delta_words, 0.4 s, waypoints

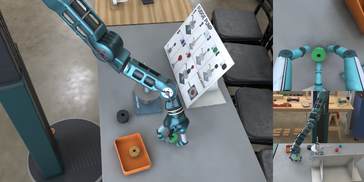R 170 996 587, 0 100 0, -57 0 82, 57, tips 0 -37 152, 32 19 152, -32 19 152. Base. Camera 1817, 2 77 64, 100 -2 0

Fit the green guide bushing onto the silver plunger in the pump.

R right 0 close 25t500511500i489493500m511493500 B500500500
